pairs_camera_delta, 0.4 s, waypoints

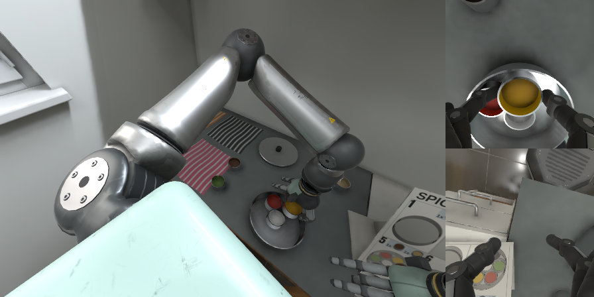R 375 341 355, 1 66 75, -94 -25 23, 61, tips 0 -35 145, 23 103 129, 0 44 147, -23 103 128. L 254 205 528, 7 65 76, 34 70 -63, 53, tips 0 37 145, 23 -103 129, 0 -34 146, -23 -95 135. Base. Head 45 48. Camera 1388, 0 -67 -74

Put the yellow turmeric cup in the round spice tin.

R: position x=+0 y=+0 z=+0 grip=+1 thumb thumb_x=+0 thumb_y=+0 thumb_z=+0 index index_x=+0 index_y=-1 index_z=+0 middle middle_x=+0 middle_y=+1 middle_z=+1 ring ring_x=+0 ring_y=-1 ring_z=+1 | L: position x=+0 y=+5 z=+5 grip=-15 thumb thumb_x=+0 thumb_y=-14 thumb_z=-2 index index_x=+0 index_y=+0 index_z=+0 middle middle_x=+0 middle_y=+21 middle_z=-5 ring ring_x=+0 ring_y=+1 ring_z=+1
